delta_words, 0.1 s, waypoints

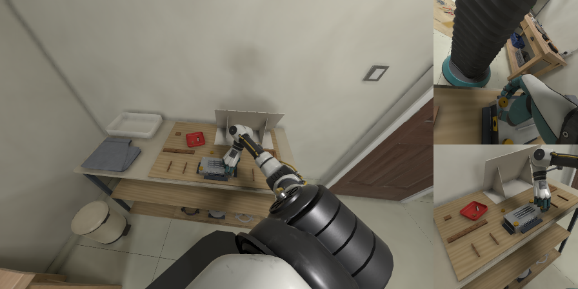R 84 679 463, -1 100 0, -61 0 -79, 31, tips 15 24 124, 24 70 126, 6 70 125, -10 41 66, -22 39 59. Base. Head -39 45. Camera 760, 0 71 70, 100 0 0

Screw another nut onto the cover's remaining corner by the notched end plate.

R left 1 cw 1 close 3t500502500i500496500m500497500r500500500l500500499 B500500500 E502500
